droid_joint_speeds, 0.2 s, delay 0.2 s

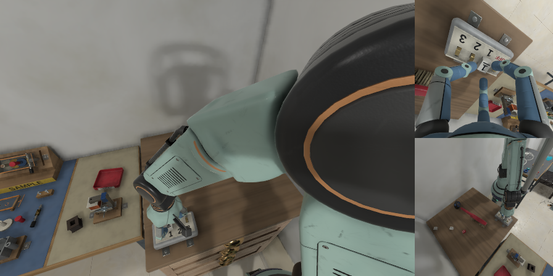R joints -39 9 129 -6 32 -46, 275 242 75, 4 7 -100, 1 100 7, 33, tips 0 -23 146, 22 12 146, -22 12 146. Torso joints 283. Base. Camera 50 184 638, 68 -23 -70, -31 -95 0

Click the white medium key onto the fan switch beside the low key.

[0.61, -0.02, -0.27, 0.31, 0.27, 0.15, 0.86, 0.000, 0.008, -0.007, -0.016, -0.009, -0.004, 0.017, -0.009, -0.005, 0.000, 0.000, 0.000, 0.00]
